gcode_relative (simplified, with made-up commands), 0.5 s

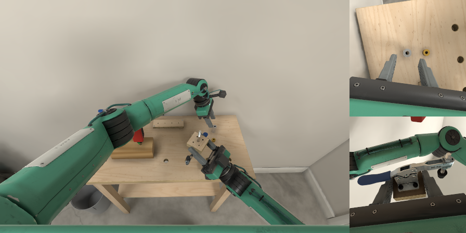R 441 -78 214, 48 71 51, -83 56 1, 56. L 644 -178 80, -15 -42 -89, -94 33 0, 44. Base. Head 0 50. Camera 132 -2 730, 64 0 -77, 0 -100 0

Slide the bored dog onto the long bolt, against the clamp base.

T1 G91 G1 X0.1 Y0.1 Z-0.4 A0.0 B0.0 C0.0 S45.6
T2 G91 G1 X-4.1 Y-16.3 Z-33.2 A0.0 B0.1 C0.5 S43.8
